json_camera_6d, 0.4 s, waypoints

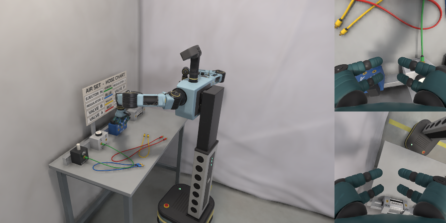R 156 -165 2126, -5 91 42, -3 41 -91, 26, tips 19 -21 109, 19 22 109, -19 21 109, -19 -21 109. L -340 102 1682, -5 91 42, -58 31 -75, 26, tips 19 21 109, 19 -21 109, -19 -21 109, -19 21 109. Base. Camera 971, 4 -91 -42
{"right": {"position": [0.156, -0.165, 2.126], "rotation": [0.998, 0.055, -0.010, -0.032, 0.414, -0.910], "gripper": 0.026, "thumb": [0.019, -0.021, 0.109], "index": [0.019, 0.022, 0.109], "middle": [-0.019, 0.021, 0.109], "ring": [-0.019, -0.021, 0.109]}, "left": {"position": [-0.340, 0.102, 1.682], "rotation": [0.811, 0.280, -0.513, -0.583, 0.311, -0.751], "gripper": 0.026, "thumb": [0.019, 0.021, 0.109], "index": [0.019, -0.021, 0.109], "middle": [-0.019, -0.021, 0.109], "ring": [-0.019, 0.021, 0.109]}, "base": [0.000, 0.000, 0.000]}

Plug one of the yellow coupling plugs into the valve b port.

{"right": {"position": [0.155, -0.165, 2.125], "rotation": [0.998, 0.054, -0.011, -0.032, 0.416, -0.909], "gripper": 0.026, "thumb": [0.019, -0.022, 0.109], "index": [0.019, 0.021, 0.109], "middle": [-0.019, 0.021, 0.109], "ring": [-0.019, -0.021, 0.109]}, "left": {"position": [-0.294, 0.121, 1.715], "rotation": [0.526, 0.379, -0.761, -0.849, 0.181, -0.496], "gripper": 0.026, "thumb": [0.019, 0.021, 0.109], "index": [0.019, -0.021, 0.109], "middle": [-0.019, -0.021, 0.109], "ring": [-0.019, 0.021, 0.109]}, "base": [0.000, 0.000, 0.000]}
